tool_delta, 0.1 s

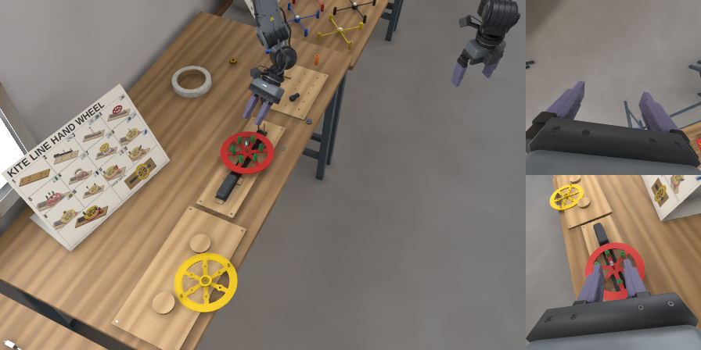R -37 1139 1048, -45 69 -57, -79 -1 62, 35. L 595 981 1063, 0 100 0, 94 0 34, 94. Base. Camera 2097, 0 81 59, 100 0 0

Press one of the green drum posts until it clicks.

R512501502528483470533 L500500500 B500500500
